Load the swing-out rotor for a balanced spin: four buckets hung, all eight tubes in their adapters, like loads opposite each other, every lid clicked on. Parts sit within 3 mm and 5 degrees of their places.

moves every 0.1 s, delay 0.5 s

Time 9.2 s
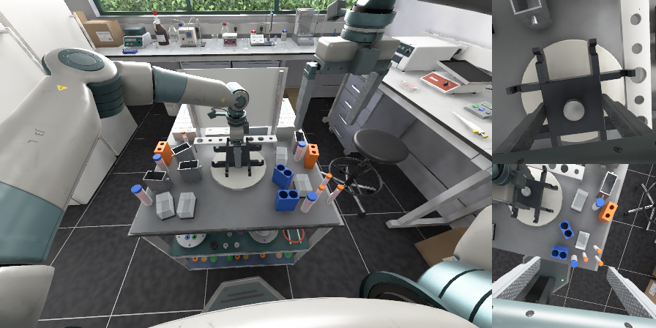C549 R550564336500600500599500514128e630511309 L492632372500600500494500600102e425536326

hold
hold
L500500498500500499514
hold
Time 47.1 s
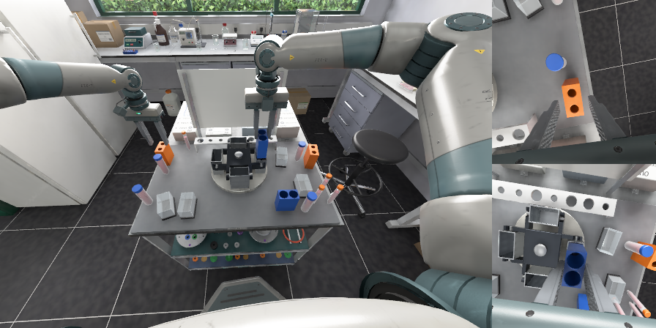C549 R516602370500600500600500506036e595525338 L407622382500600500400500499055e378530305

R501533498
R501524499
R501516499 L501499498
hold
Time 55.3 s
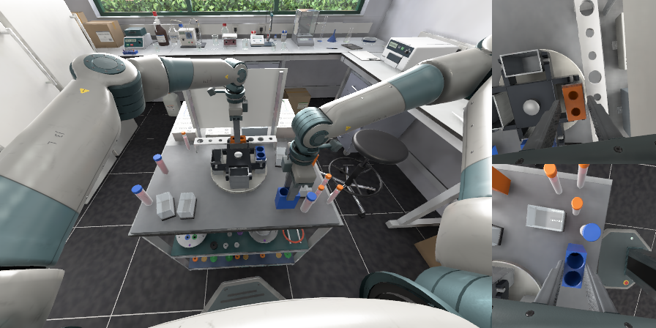C549 R538622323500600500504500400036e617526327 L491619391500600500495500600050e434537328

R463482524501525500500 L445500456499511500500
R462485525501525500500 L445501455499511500500
R461488524501525500500 L445502455499510500500
R461490525501524500500 L444502455499510500500
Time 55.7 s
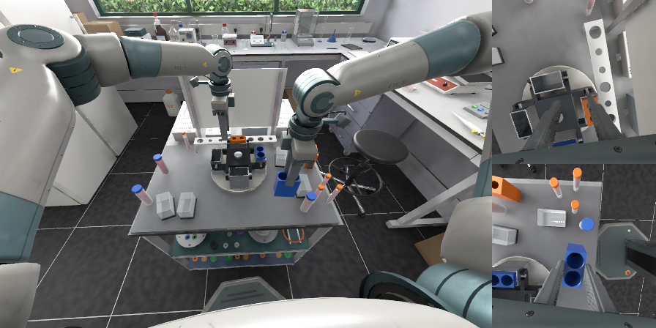C549 R533604326500600499491499400036e614514324 L478609381500600501503499600050e416527323

R461491525501524500500 L444502455499510501500e447502463
R461491526501525500500 L445502455499510501500e449502460
R461491525501525500500 L446501455499510501500e451504457
R461491525501525501500 L446501455499510500500e452507454
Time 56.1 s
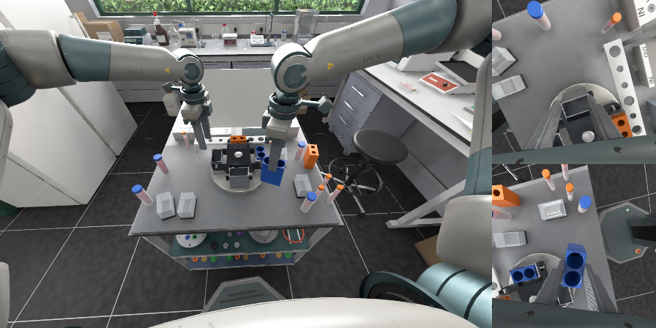C549 R521598334501600499463499407036e603508327 L460608366500600501516499599050e394523313

R461491525502525501500 L446502456499510500500e454510452
R461491525502525500500 L447503457499510500500e458511451
R462491525501524500500 L452504460499509501500
R462492525501524500500 L458506464499507501500
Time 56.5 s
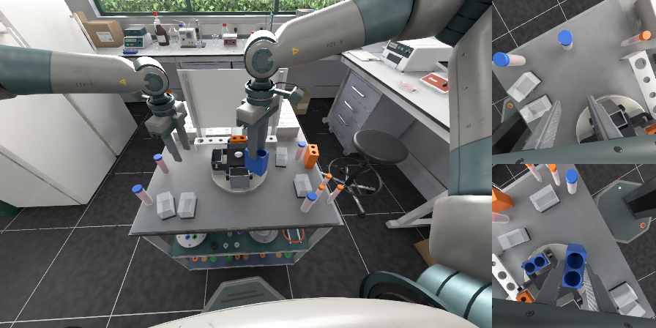C549 R510595342501600499441500419036e589505331 L444609353500600501526499597050e375524300

R462495526501524501500 L467508472499505501500
R462499526501525501500 L475510479
R464506525501524500500 L484512486
R467514523501522500500e456513504 L492512491
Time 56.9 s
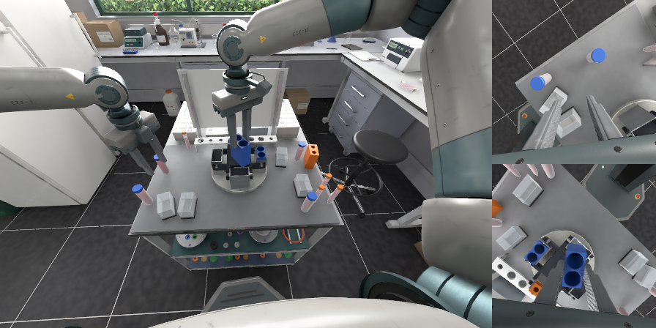C549 R496592350500600499420500440036e575503333 L426610338500600501537499593050e359526283

R474520518501517500500e463515504 L497510496
R483523511501512501500
R492522506501507501500
R498518502 L502499499500501500500
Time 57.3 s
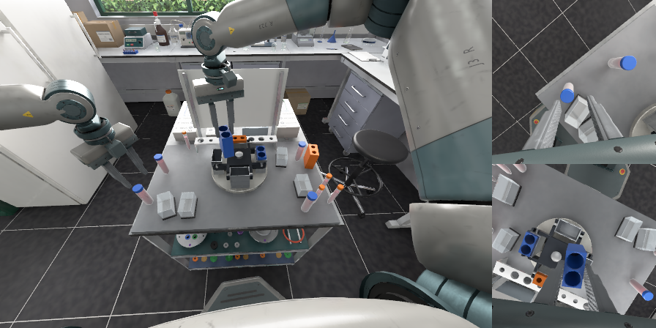C549 R481590361501600499405500469036e560503335 L411613327500600500545500589050e349531270

R500513500
hold
hold
hold
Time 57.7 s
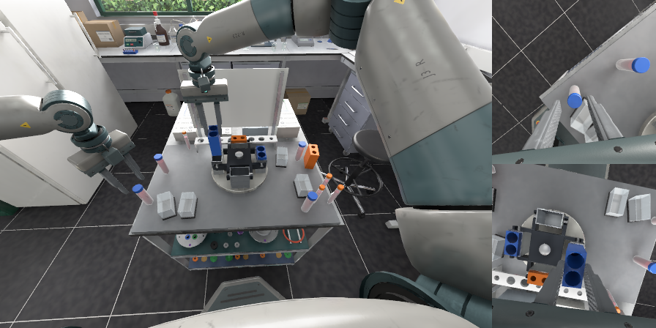C549 R471596367501600499400501491036e548507336 L408616324500600500545500589050e348533267

hold
hold
hold
R502498499
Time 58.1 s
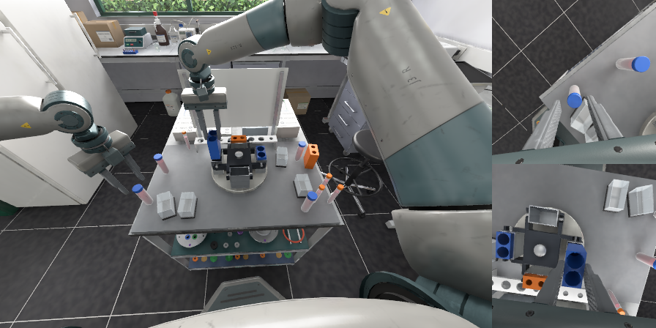C549 R470601368500600500400500494036e546510337 L408616324500600500546500589050e348533267

R504498499 L503499499
L503498500
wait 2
L501499499
hold
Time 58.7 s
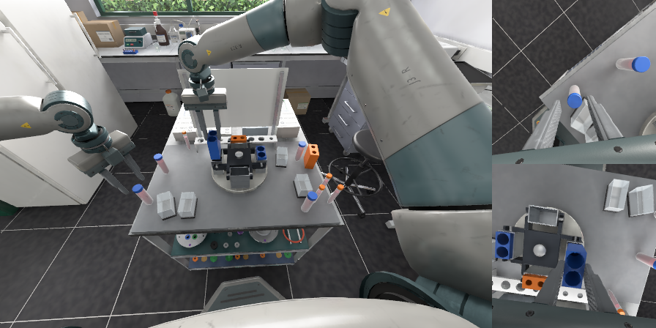C549 R470601368500600500400500494036e546510337 L408617324500600500546500589050e348533267

hold
R501504499 L502505498500499500497
R502509499 L502511498
R502517499 L501518498501499500500
R501523499 L501522499
R501531499 L501521499e501507505
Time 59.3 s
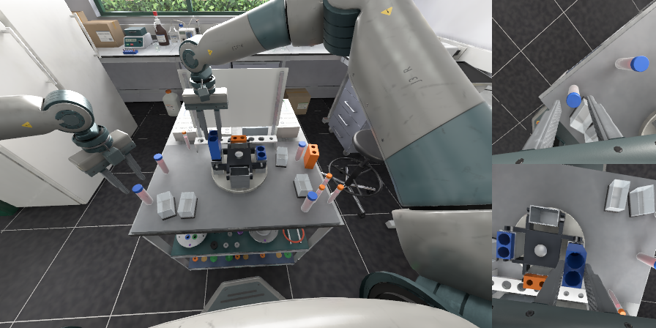C549 R471601368500600500400500494036e547510337 L409616325500600500546500589050e348533268

R501537499 L501516499
R501537499
R502534499
R502525499
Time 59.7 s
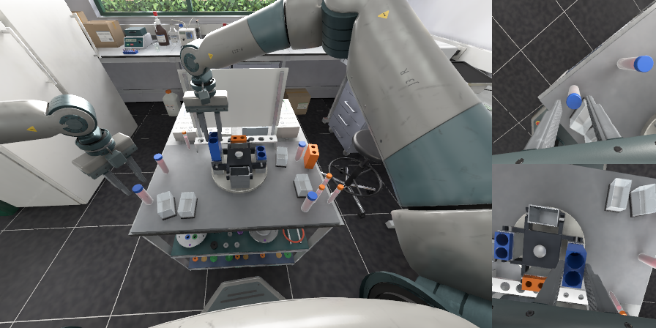C549 R471604368500600500400500494036e547511338 L409620324500600500545500589047e348535268

R501517499
R501508499
hold
hold
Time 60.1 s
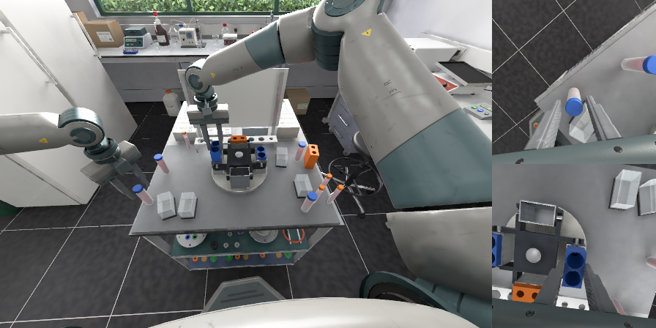C549 R471614368501600500400501494036e546518340 L409626324500600500545500589047e348537269

R501501499500500500514 L501499499500500500460
L501499499500500500460
L501499499500500500464
hold
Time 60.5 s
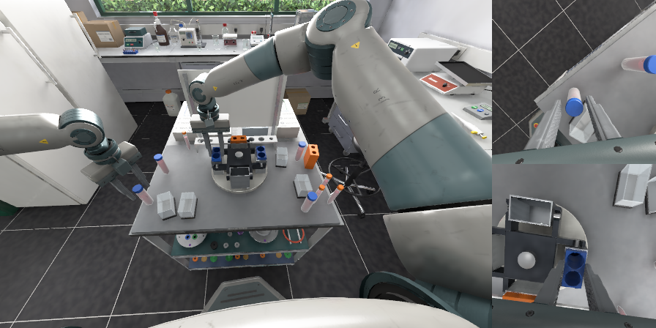C549 R471624368500600500400500494036e545522341 L409626324500600500545500589047e348537269

R502497499
R502491499 L502493499
R503483499 L502485499
R507471497 L501470500
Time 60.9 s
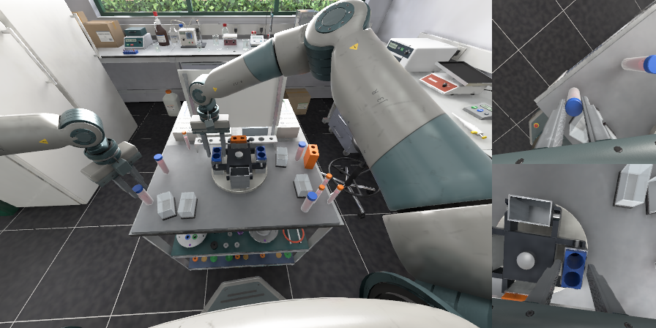C549 R471624368500600500400500494050e544522341 L409626324500600500545500589029e348537269

R516461494500499500500 L502458500
R532460489500497500500 L506447503
R549466485500495500500e546472492 L513441507e511471507
R562478482500494500500e557476491 L525445516
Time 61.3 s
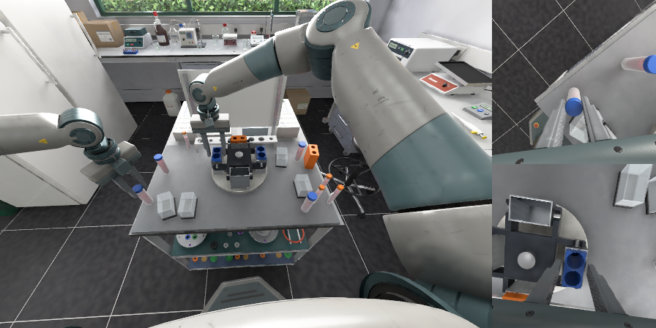C549 R471623368501600500400501494050e545522341 L409626324500600500545500589029e348537269

R568488481500494500500 L537454526
R570497480499494500500 L546467533
R569500481499493500500 L551476538
R569502480499493500500 L553483539500500500500e545482550
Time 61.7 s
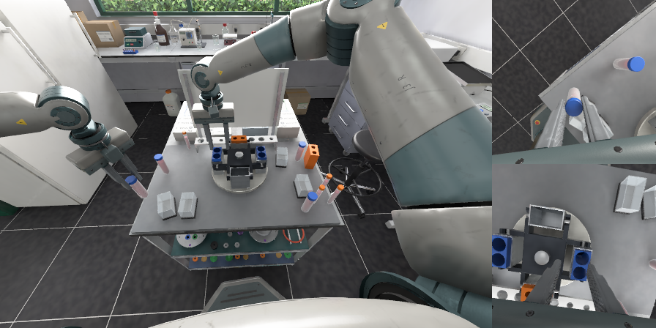C549 R476613367501600500400501493050e551515340 L410614325500600501545499589029e348532267

R569501479499493499500 L554486539e549484549
R569501478499493499500 L555488539e551487547
R569501479499493499500e566511478 L555488539e552491545
R569502480500494500500e570520476 L555489539e554494542
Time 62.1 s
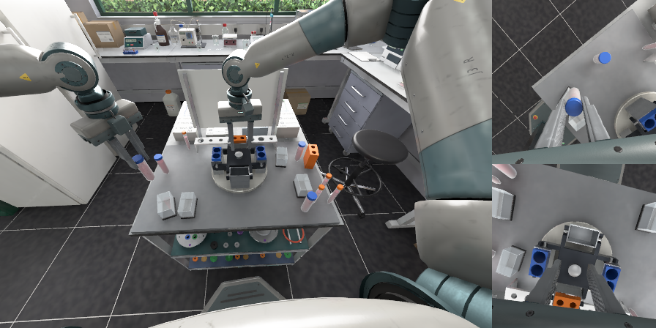C549 R499607361500600501401500485050e572507336 L421597334500600500545500589029e356522277

R569502480500494500500 L555490539e556496540
R569502480500493500500e569528468 L553492539
R568501479499493499500e567533465 L551494537
R567502479499493499500e563533461 L544500532
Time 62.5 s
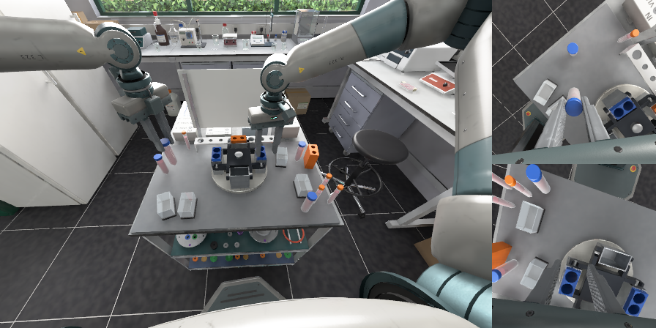C549 R522608354500600500403500477050e594506330 L439592348500600499545501589029e371516293

R564503480500494499500e558535458 L537505527
R557505482500495499500e550536460 L526511519
R548507485500496499500 L516514512
R537509488 L507515506
